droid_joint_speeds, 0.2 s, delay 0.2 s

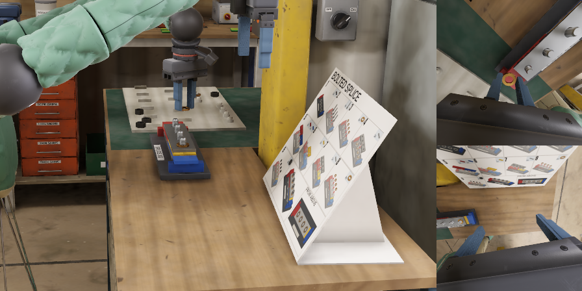R joints 162 73 -134 87 -74 116 -170, 605 -713 332, 0 0 -100, 0 -100 0, 110. L joints 111 10 -93 104 -70 87 26, 599 -202 106, 0 1 -100, -91 -40 0, 29. Torso joints 478. Camera 164 -1978 581, 27 91 -30, 96 -28 3

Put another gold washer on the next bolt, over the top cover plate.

[0.00, 0.00, 0.00, 0.01, 0.00, 0.00, 0.01, 0.00, 0.07, -0.41, 0.00, -0.30, 0.11, -0.06, 0.32, 0.83, 0.006]
